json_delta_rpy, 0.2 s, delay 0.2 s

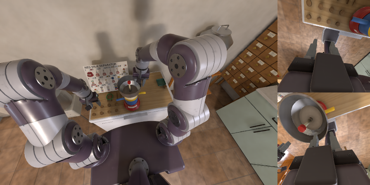R 388 -101 390, 0 8 -100, -19 -98 -8, 40. L 354 225 284, 0 0 -100, 0 -100 0, 44. Base. Camera 17 -13 886, 52 -12 -85, -22 -98 0

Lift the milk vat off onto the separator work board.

{"right": {"position": {"x": -2.4, "y": -0.9, "z": 1.4}, "rotation": {"roll": 0.0, "pitch": -0.1, "yaw": 0.0}}, "left": {"position": {"x": -2.3, "y": -0.4, "z": 0.8}, "rotation": {"roll": 0.0, "pitch": -0.1, "yaw": 0.0}}, "base": {"forward": 6.0, "left": 0.1, "turn_left": -0.3}}
